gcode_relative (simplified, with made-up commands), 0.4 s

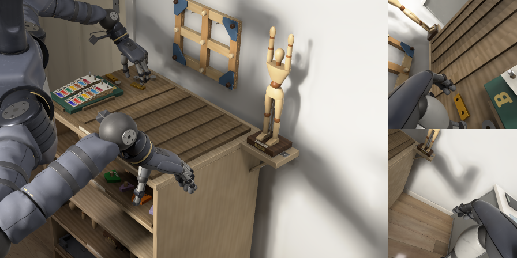R 341 -360 257, 0 0 -100, 94 34 0, 96, tips 15 -12 123, 21 106 124, 4 106 125, -13 107 122, -28 104 102. L 427 569 54, 13 7 -99, -61 79 -2, 60, tips 15 -9 125, 23 -84 125, 6 -85 125, -10 -40 66, -21 -39 59. Base. Camera 126 -1453 1109, 21 82 -53, 97 -23 4

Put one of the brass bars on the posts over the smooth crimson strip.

T2 G91 G1 X8.4 Y-2.1 Z-2.5 A-4.1 B6.4 C1.9 S60.5
